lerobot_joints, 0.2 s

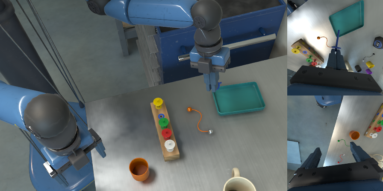R joints -18 29 85 0 -114 18, 569 -58 1070, 0 0 -100, 0 100 0, 94. L joints 20 20 85 9 -92 -86, 587 360 1000, 26 -8 -96, 90 39 21, 5. Torso joints 831. Base. Camera 914 -74 1728, -49 30 -82, 64 76 -10
{"right_j1.pos": -17.9, "right_j2.pos": 29.2, "right_j3.pos": 85.1, "right_j4.pos": 0.0, "right_j5.pos": -114.4, "right_j6.pos": 17.9, "right_grip.pos": 100, "left_j1.pos": 19.7, "left_j2.pos": 20.4, "left_j3.pos": 84.7, "left_j4.pos": 9.1, "left_j5.pos": -92.3, "left_j6.pos": -85.7, "left_grip.pos": 5, "t1.pos": 830.9, "forward.pos": 0.0, "left.pos": 0.0, "turn_left.pos": 0.0}

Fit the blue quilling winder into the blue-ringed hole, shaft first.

{"right_j1.pos": -17.9, "right_j2.pos": 29.2, "right_j3.pos": 85.1, "right_j4.pos": 0.0, "right_j5.pos": -114.4, "right_j6.pos": 17.9, "right_grip.pos": 100, "left_j1.pos": 22.2, "left_j2.pos": 19.2, "left_j3.pos": 87.4, "left_j4.pos": 20.2, "left_j5.pos": -98.0, "left_j6.pos": -87.4, "left_grip.pos": 0, "t1.pos": 830.9, "forward.pos": 0.0, "left.pos": 0.2, "turn_left.pos": 0.0}
